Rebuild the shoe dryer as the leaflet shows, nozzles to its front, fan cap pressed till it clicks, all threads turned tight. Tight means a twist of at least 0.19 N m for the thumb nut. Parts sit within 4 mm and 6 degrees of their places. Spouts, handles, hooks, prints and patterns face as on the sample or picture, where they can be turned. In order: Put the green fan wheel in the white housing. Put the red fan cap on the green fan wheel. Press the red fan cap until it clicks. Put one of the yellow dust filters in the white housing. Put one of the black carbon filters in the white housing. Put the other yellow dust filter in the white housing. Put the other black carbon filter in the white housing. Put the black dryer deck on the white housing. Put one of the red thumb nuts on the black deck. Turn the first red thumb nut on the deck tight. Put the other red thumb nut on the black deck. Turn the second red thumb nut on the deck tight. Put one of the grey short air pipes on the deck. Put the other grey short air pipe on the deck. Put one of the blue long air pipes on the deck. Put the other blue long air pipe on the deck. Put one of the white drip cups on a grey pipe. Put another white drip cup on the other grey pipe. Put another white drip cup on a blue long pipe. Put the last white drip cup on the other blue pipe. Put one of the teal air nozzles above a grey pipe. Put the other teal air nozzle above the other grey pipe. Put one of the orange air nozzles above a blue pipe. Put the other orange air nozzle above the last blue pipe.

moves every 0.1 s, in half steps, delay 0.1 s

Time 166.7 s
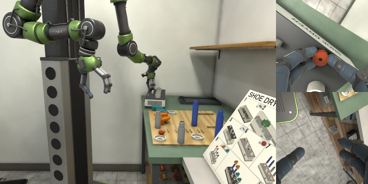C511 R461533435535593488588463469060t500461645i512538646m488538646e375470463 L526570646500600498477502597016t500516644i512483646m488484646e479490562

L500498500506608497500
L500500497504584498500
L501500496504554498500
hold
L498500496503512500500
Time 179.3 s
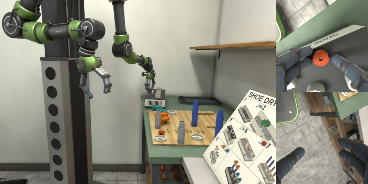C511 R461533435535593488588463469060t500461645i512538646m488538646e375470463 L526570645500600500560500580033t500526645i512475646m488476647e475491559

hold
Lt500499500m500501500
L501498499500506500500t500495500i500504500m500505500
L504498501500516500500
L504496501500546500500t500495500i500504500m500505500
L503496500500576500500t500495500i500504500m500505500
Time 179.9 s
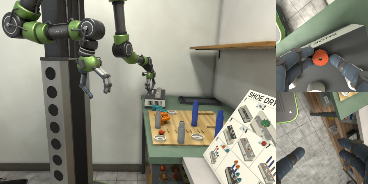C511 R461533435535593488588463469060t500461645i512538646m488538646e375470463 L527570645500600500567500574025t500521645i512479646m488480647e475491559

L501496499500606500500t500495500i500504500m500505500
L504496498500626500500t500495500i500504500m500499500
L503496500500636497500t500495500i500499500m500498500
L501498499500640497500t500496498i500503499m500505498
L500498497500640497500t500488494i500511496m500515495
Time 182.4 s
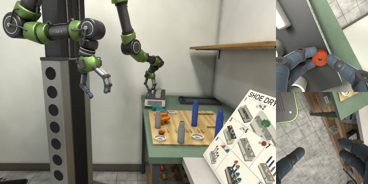C511 R461533435535593488588463469060t500461645i512538646m488538646e375470464 L525570645500600499433501575014t500515644i512484646m488484646e485488568

L500494503503640500500
L500494503503634500500
L499496501504626498500
L500496500504608498500
L501498496506584497500
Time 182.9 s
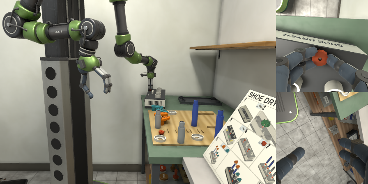C511 R461533435535593488588463469060t500461645i512538646m488538646e375470463 L526570646500600498520502598014t500515644i512484646m488484646e477491560

L500498494504554498500
hold
L498498496503512500500
hold
hold
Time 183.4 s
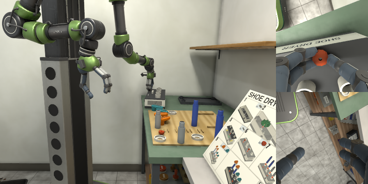C511 R461533435535593488588463469060t500461645i512538646m488538646e375470463 L526570645500600500542500591014t500515644i512484646m488484646e475491558

hold
L499498499500496500500t500485494i500511496m500514495
L499496501500484500500t500495498i500503499m500504499
L500496503500456500500t500501500i500499500m500499500
L499494504500424500500t500502500i500498500m500498500
L497494503500396500500t500503500i500497500m500497500
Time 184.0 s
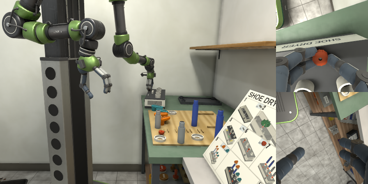C511 R461533435535593488588463469060t500461645i512538646m488538646e375470463 L526570646500600500529500596018t500517645i512482646m488482647e476491559

L497494503503380500500t500505500i500496500m500496500
L497494503503372500500t500507500i500493500m500495499
L497496500501370501500m500496500
L499496499501370501500t500504501i500497501m500497500
L497498497501368501500
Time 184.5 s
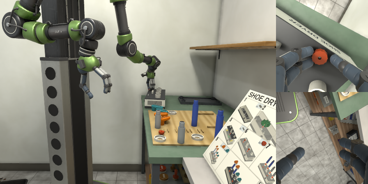C511 R461533435535593488588463469060t500461645i512538646m488538646e375470463 L526569646501600500447501585031t500524645i512475646m488477646e484489567

L497498494501368501500
L497498494499370501500i500501500
L497498494499370501500
L497498494499370501500
L497498494499370501500
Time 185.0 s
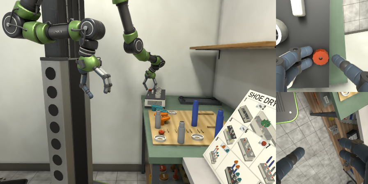C511 R461533435535593488588463469060t500461645i512538646m488538646e375470463 L525569645500600500400500508033t500526646i512475647m488476646e494483581

L497498494499370501500
L500498494500370500500
L501496496500370500500
L501498496499370499500
L501498499499374499500
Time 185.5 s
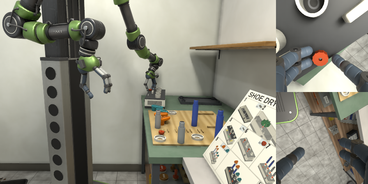C511 R461533435535593488588463469060t500461645i512538646m488538646e375470464 L526569644500600501434500425033t500526646i512475647m488476646e495478591

L500500500497394500500
L501500501497422500500
L500502500499456499500
L500500500500480500500
hold
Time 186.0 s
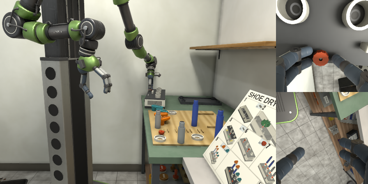C511 R461533435535593488588463469060t500461645i512538646m488538646e375470464 L526570644500600499490499401033t500526646i512475647m488476646e492478593

hold
hold
L499498499501504499500t500495500i500505500m500504500
L497498497501508499500m500505500
L498498496501512499500t500494500i500505500
L498498496500520500500t500494500i500505500m500505500
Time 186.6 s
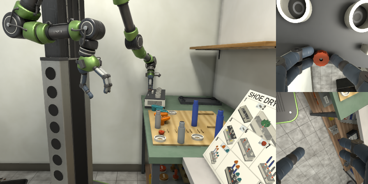C511 R461533435535593488588463469060t500461645i512538646m488538646e375470463 L526570644500600500489500401025t500522646i512479647m488479646e492478592

L498498496500542500500t500495500i500505500m500505500
L497498497500568500500t500494500i500506500m500505500
L497498497500592500500t500499499i500502499m500501499
L497498497500606500500t500490496i500508497m500506498
L497498497500612500500t500481491i500515494m500512495
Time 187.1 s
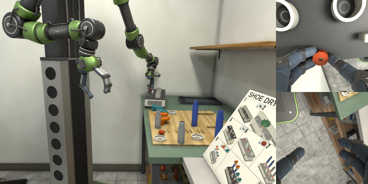C511 R461533435535593488588463469060t500461645i512538646m488538646e375470463 L525570644500600500450500413018t500518646i512482647m488483646e495477592

L499496499500614500500t500476487i500521491m500517493
L500496497501614501500t500478489
L503498494500612503500i500523490m500513494
L504498493500596503500i500525490m500512495
L505498494500574503500
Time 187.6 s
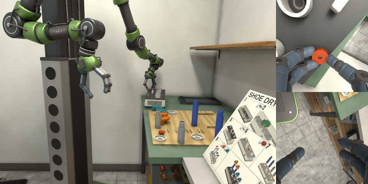C511 R461533435535593488588463469060t500461645i512538646m488538646e375470464 L525570645500600500404500474014t500514644i512480647m488487645e495481584

L504498493500546500500i500524490
L504498493
hold
hold
hold
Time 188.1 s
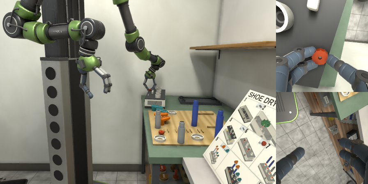C511 R461533435535593488588463469060t500461645i512538646m488538646e375470464 L525570646500600500400500499014t500515644i512481647m488487645e494482581

L503498494500532500500
L503498494500562500500
L503498494500574500500
L502498491500566500500m500509496
L499498489499542501500m500505497
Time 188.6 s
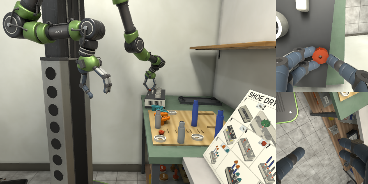C511 R461533435535593488588463469060t500461645i512538646m488538646e375470464 L525570646500600500404500528011t500515644i512481647m488491644e491485577

hold
Li500524489m500502499
hold
hold
L498498487500528500500
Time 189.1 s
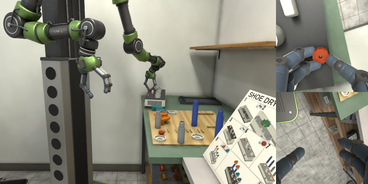C511 R461533435535593488588463469060t500461645i512538646m488538646e375470464 L526570646499600500408499540011t500514644i512481647m488492644e491485575

L498498487500554500500
L498498487500566500500
L497498489500560500500i500526488m500500499
L495498487500540500500
hold
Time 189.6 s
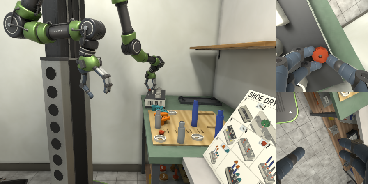C511 R461533435535593488588463469060t500461645i512538646m488538646e375470464 L526570646500600501426499567010t500514644i512480647m488494643e487488570

hold
Li500527488m500499500
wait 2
Lt500489496i500514495
L495496487t500499500i500501500m500500499
L495496487497504500500t500502500i500499500m500498500
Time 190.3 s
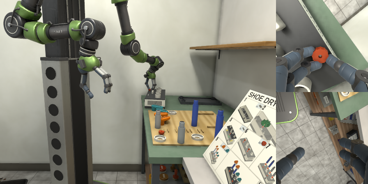C511 R461533435535593488588463469060t500461645i512538646m488538646e375470464 L526570646500600501429499571012t500515644i512479647m488494643e486488569

L494494489t500503500i500498500m500497500
L492480488499502499500t500503499i500496499m500495500
L489464485500496500500t500508500i500492500m500485502
L480458474501484499500t500517501i500485500m500471503
L470466462504472498500t500516501i500489500m500468502
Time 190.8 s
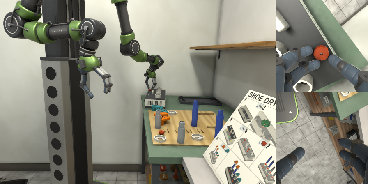C511 R461533435535593488588463469060t500461645i512538646m488538646e375470464 L525566644500600500429499570031t500525645i512471647m488482645e484489567

L467476459507462495500m500481502
L466486458508456494500t500505500m500494500
L464492456507452493500m500501501
L464494453507452493500
L464496453507452493500
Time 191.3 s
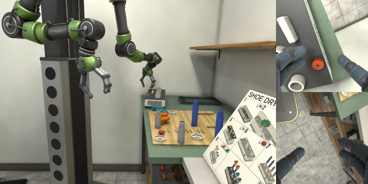C511 R461533435535593488588463469060t500461645i512538646m488538646e375470463 L518562636503600506411500545054t500536645i512464647m488464647e478491559

L462496452507452493500
L462498452505452491500
L462498452505452491500
L464498453505452491500
L465498452504452490500
